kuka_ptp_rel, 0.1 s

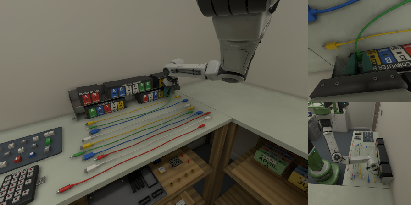R joints 70 56 -93 83 49 -59 17, 905 -282 41, 43 0 -90, -1 100 0, 20. Torso joints 550. Base. Camera 167 245 419, 78 -44 -45, -51 -86 -3

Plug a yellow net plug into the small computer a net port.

PTP_REL {A1 0.15, A2 0.02, A3 0.00, A4 0.23, A5 -0.01, A6 -0.13, A7 0.02}
